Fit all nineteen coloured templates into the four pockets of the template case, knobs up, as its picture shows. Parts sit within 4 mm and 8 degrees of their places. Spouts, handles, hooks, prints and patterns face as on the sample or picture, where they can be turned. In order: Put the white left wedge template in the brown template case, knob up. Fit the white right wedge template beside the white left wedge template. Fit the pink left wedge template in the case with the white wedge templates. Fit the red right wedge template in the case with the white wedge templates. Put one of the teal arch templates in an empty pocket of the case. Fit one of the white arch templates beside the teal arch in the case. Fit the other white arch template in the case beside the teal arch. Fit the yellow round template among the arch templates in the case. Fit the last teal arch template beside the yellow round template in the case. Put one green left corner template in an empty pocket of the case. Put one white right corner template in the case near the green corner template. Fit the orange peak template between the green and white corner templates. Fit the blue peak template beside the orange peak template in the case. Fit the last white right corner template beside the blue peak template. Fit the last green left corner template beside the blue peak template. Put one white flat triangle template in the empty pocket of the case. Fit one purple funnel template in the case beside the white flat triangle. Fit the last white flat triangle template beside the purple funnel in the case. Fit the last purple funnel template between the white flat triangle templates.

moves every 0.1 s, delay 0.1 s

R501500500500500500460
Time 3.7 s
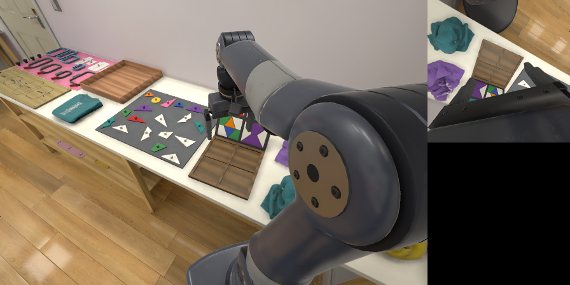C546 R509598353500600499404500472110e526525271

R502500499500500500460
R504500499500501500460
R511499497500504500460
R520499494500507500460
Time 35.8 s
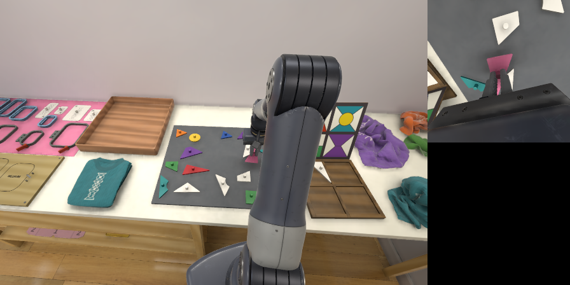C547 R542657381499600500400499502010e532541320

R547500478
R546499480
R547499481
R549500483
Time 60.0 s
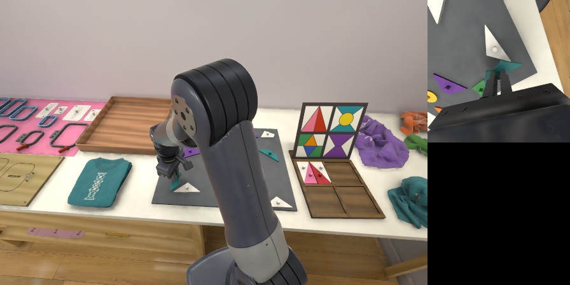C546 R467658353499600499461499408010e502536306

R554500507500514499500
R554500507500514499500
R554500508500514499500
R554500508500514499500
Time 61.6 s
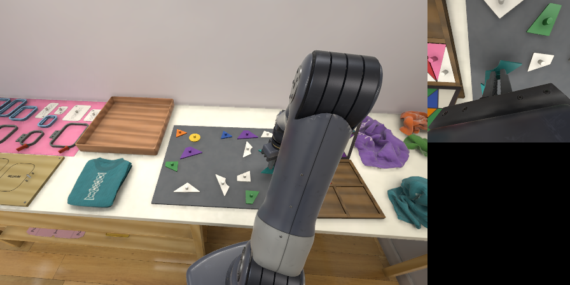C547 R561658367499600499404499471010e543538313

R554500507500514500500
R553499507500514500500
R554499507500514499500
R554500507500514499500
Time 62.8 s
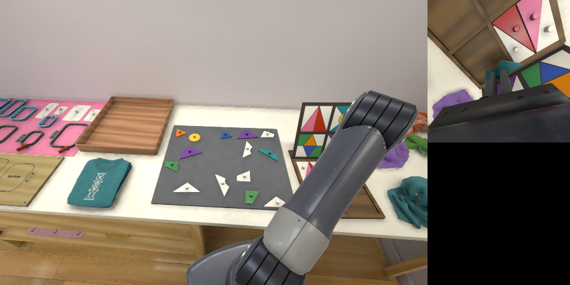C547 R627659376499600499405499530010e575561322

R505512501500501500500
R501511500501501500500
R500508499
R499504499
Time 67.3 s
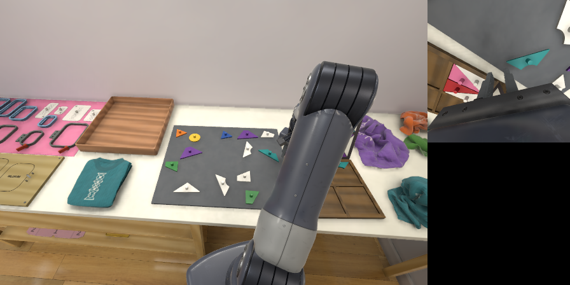C547 R569660381500600499426501568025e546545322

R453501520501509500500
R454501522501509500500
R455501523500509501500
R460501523500509501500
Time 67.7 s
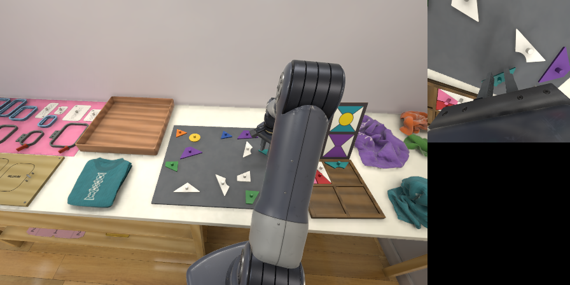C547 R551661389501600500435501576025e539546326

R465500522500508501500
R475500517500505500500
R485501510501503500500
R493500504
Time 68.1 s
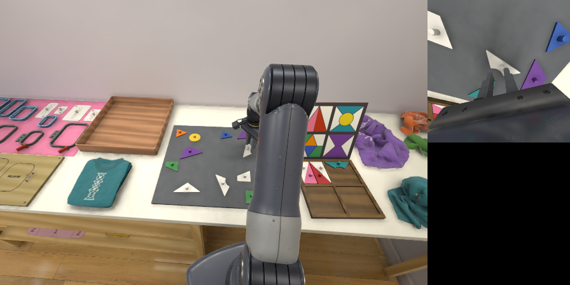C547 R538661398501600499443501582025e532550331

R497499502
R500500500
hold
hold
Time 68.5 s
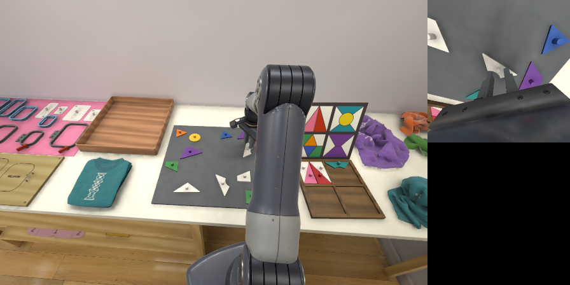C547 R536661399500600500444500583025e531550332

hold
R501502499
R501509498
R501513498
R501513498
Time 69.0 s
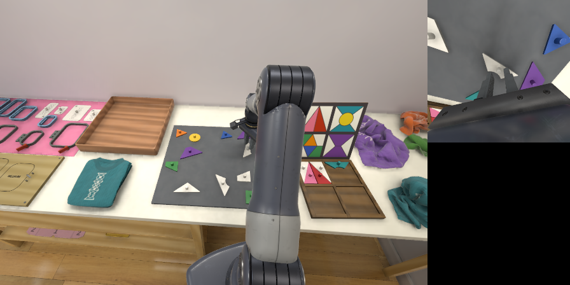C547 R537663398500600500444500583025e531551333

R501510499
hold
R500500499
hold
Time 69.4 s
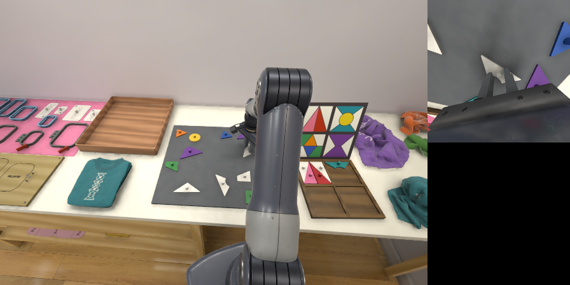C547 R537668398500600500444500583025e532553335

hold
R500499499500500500475
hold
hold
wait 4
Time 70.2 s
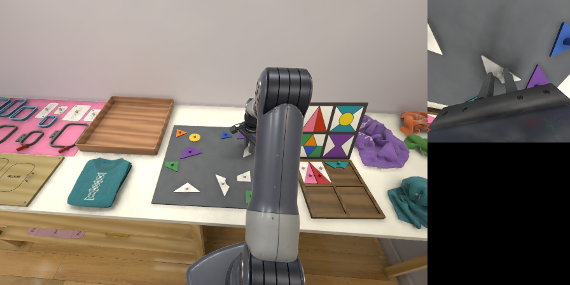C547 R537668398500600500444500583014e532553335

hold
hold
hold
R500496499
R500492499
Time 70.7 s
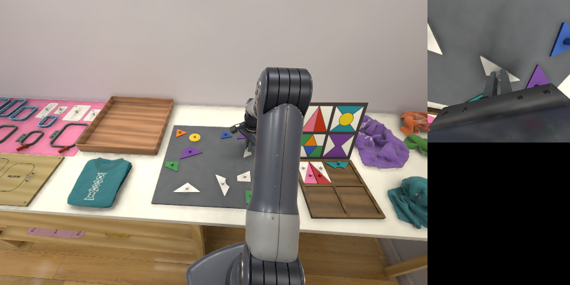C547 R537668398500600500444500583010e532553335

R502486498
R505481495
R512480487500499500500
R521483478500498500500
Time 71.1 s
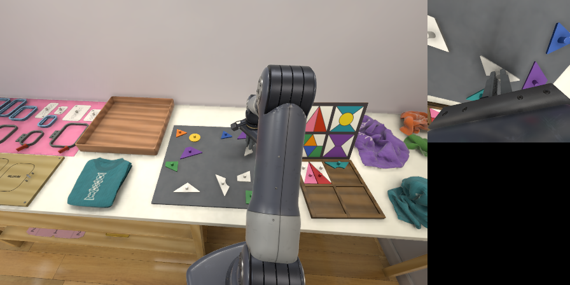C547 R538662397500600500444500583010e532550332

R530489473500497500500
R536495470500496500500
R539499470499496500500
R541500471499496500500
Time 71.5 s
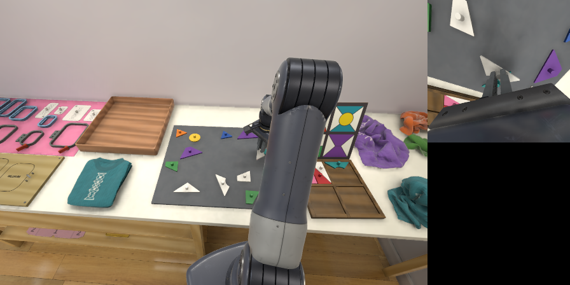C547 R550657386500600500440500580010e537543323

R543500473500496500500
R543499476500496499500
R545499479500496499500
R547500481500496500500
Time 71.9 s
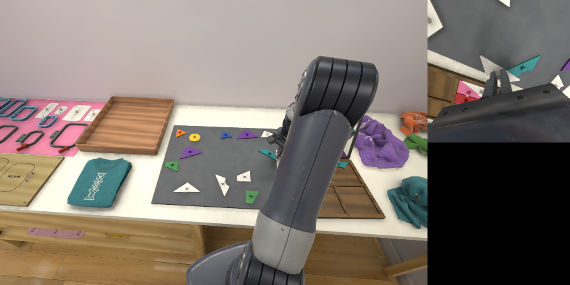C547 R568657375499600500435500576010e545541317

R547500485499496500500
R548500488499495499500
R549499490500495499500
R549499492500496499500
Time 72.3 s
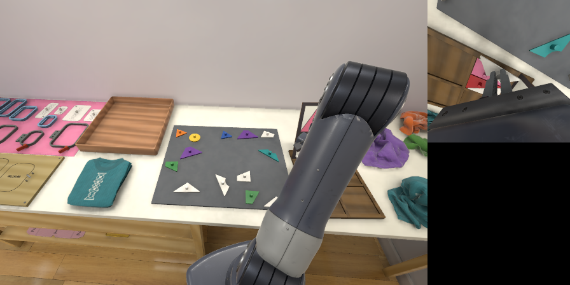C547 R592658368499600500429500571010e558544315

R548499496500497499500
R548500499500496500500
R542502500500496500500
R533505501
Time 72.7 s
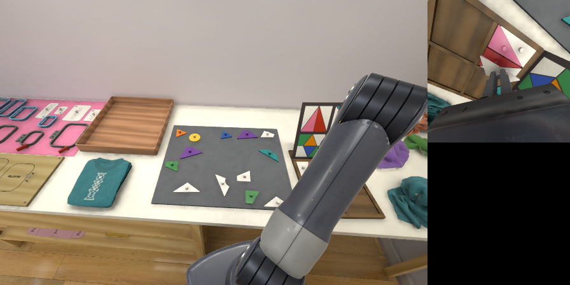C547 R613658366499600500425499566010e569550316

R520509501500499499500
R509513500500499499500
R503513500
R500510500
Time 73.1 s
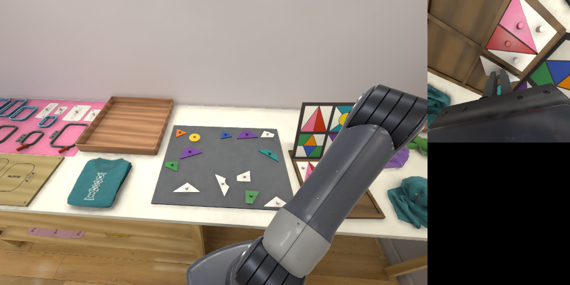C547 R621662367500600499424500565010e573555318

R499506500
hold
hold
hold
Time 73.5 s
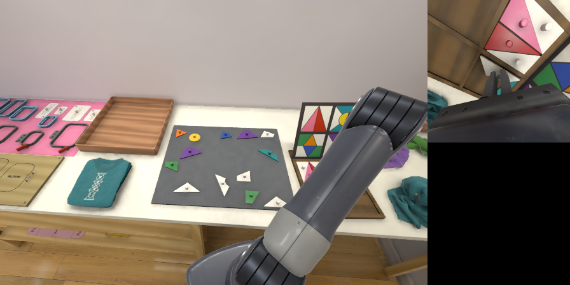C547 R621665367500600500424500565010e573556318

R500500499
hold
hold
R499499500
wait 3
R499500500
R499502500500499500500
R499503500
R499504500
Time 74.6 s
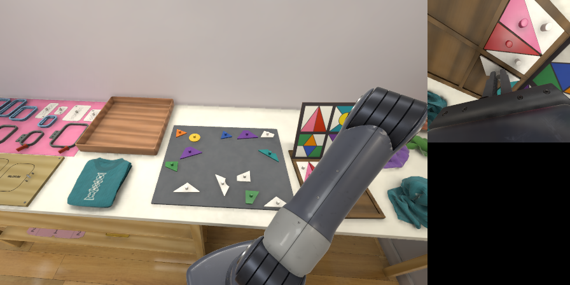C547 R621665367500600500424500565010e574556319

R499504500
R498503501
R498501501
R499501500
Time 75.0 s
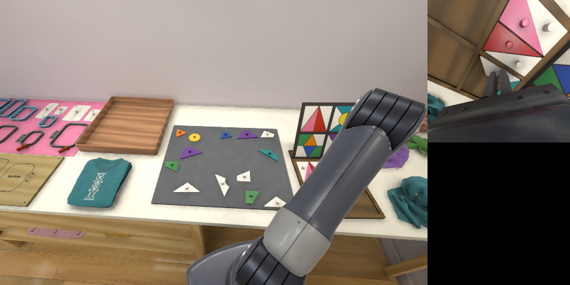C547 R621667367500600500423500564010e574557319

hold
hold
R499500499500500500515
hold
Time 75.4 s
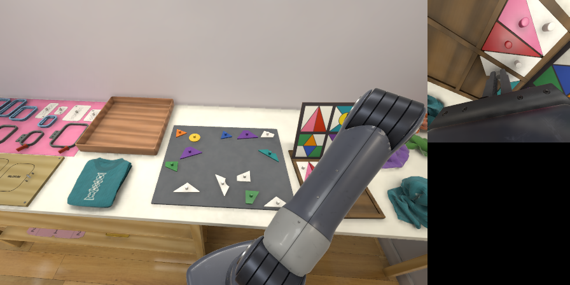C547 R621668368500600500423500564010e574557319

hold
hold
R499498500
R499495500
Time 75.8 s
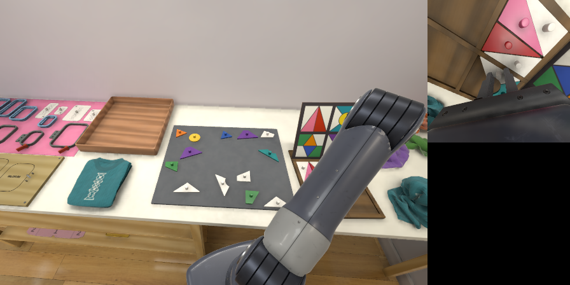C547 R620668367500600500423500564025e574557319

R499491499
R495486499500502500500
R488483498500504500500
R475485497500508500500
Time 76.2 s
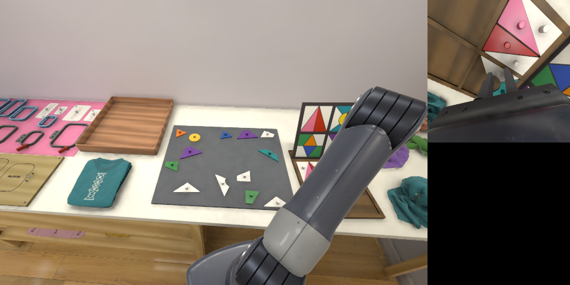C547 R620664367500600500424500565025e572555318

R464490495500513500500
R455494494500516500500
R449497493500518500500
R447500493500518500500
